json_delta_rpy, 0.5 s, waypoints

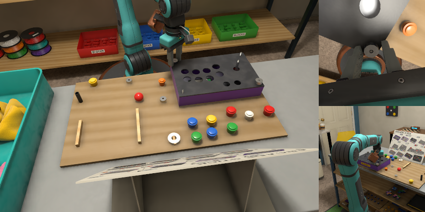R 468 29 87, 0 0 -100, 33 -94 0, 34. Camera 1074 -307 610, -61 25 -75, 45 89 -6

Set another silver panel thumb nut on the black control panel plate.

{"arm": {"position": {"x": 8.7, "y": -8.5, "z": 31.3}, "rotation": {"roll": -0.1, "pitch": -0.1, "yaw": 8.6}}}
